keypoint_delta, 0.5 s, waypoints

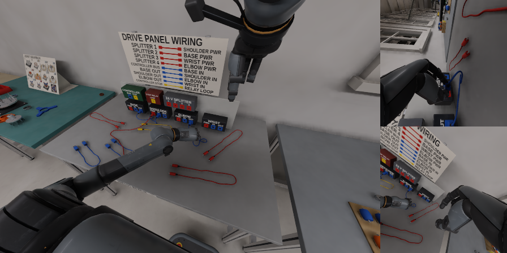R 108 155 290, 0 100 0, 35 0 94, 16, tips 17 24 124, 26 69 125, 6 44 75, -13 40 67. L 29 527 474, 33 63 70, -94 26 20, 2, tips 15 -34 123, 25 -58 124, 6 -45 64, -13 -42 57. Base. Head 20 44. Camera 598, 0 70 72, 100 0 0

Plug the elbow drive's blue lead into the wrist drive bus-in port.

R500500500502500504499500496t500500500i500500500m500500500r500500500 L587513533504497499496500501t506480493i498518491m500500500r500499499 B500500500
